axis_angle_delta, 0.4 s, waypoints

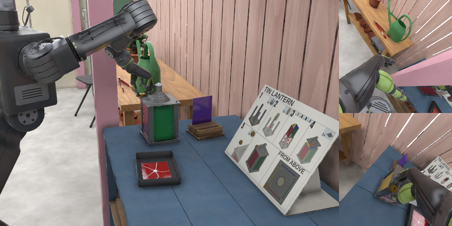R 488 -86 988, 1 0 -100, 89 -45 0, 18, tips 16 30 124, 24 63 125, 6 63 124, -10 43 56, -22 42 50. L 328 324 1132, 31 -83 -46, -79 -49 37, 96, tips 15 12 123, 21 -106 124, 4 -106 125, -13 -107 122, -28 -104 102. Base. Camera -386 -1243 1427, 62 70 -34, 75 -66 0

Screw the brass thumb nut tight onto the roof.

right position: 0.1 -0.1 0.0; rotation: 0.00 0.00 1.00 33.1; gripper: 2.7; thumb: 0.0 -0.5 0.0; index: 0.0 0.5 0.0; middle: 0.0 0.6 0.0; ring: 0.0 0.0 0.0; little: 0.1 0.0 0.0
left position: 0.0 0.0 0.0; rotation: 0.56 -0.82 0.06 0.1
base: 0.0 0.0 0.0
